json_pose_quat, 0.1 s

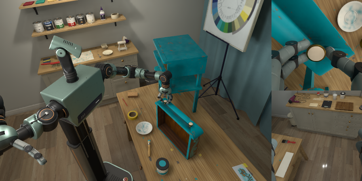R 364 -516 861, 77 -39 -50, -47 -88 -4, 126, tips 0 -75 146, 12 74 147, -12 74 147. L 428 468 333, 0 -1 -100, -97 -25 0, 23, tips 0 21 145, 12 -19 146, -12 -19 146. Camera 809 -562 1324, -41 67 -62, 88 47 -9
{"right": {"position": [0.364, -0.516, 0.861], "rotation": [0.104, 0.837, -0.219, 0.490], "gripper": 0.126, "thumb": [0.000, -0.075, 0.146], "index": [0.012, 0.074, 0.147], "middle": [-0.012, 0.074, 0.147]}, "left": {"position": [0.428, 0.468, 0.333], "rotation": [0.004, 0.790, -0.613, 0.001], "gripper": 0.023, "thumb": [0.000, 0.021, 0.145], "index": [0.012, -0.019, 0.146], "middle": [-0.012, -0.019, 0.146]}}

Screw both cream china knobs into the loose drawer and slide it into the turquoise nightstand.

{"right": {"position": [0.364, -0.517, 0.861]}, "left": {"position": [0.429, 0.468, 0.334], "rotation": [0.000, 0.618, -0.786, 0.001], "gripper": 0.007, "thumb": [0.000, 0.011, 0.142], "index": [0.012, -0.012, 0.144], "middle": [-0.012, -0.013, 0.144]}}
